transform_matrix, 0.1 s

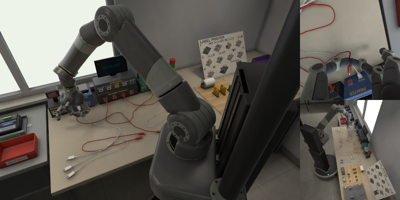R 654 -198 96, 7 1 -100, 99 14 7, 0, tips 0 -12 158, 30 95 176, 0 7 161, -30 95 176. Base. Camera 72 447 816, 20 -75 -63, -97 -24 -2
matrix: -0.138 0.988 0.071 0.654 0.990 0.138 0.005 -0.198 -0.005 0.071 -0.997 0.096; gripper: 0.000; thumb: 0.000 -0.012 0.158; index: 0.030 0.095 0.176; middle: 0.000 0.007 0.161; ring: -0.030 0.095 0.176
base: 0.000 0.000 0.000

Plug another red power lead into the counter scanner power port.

matrix: -0.373 0.925 0.076 0.704 0.928 0.372 0.023 -0.204 -0.007 0.079 -0.997 0.089; thumb: 0.000 -0.006 0.155; index: 0.030 0.096 0.176; middle: 0.000 -0.003 0.155
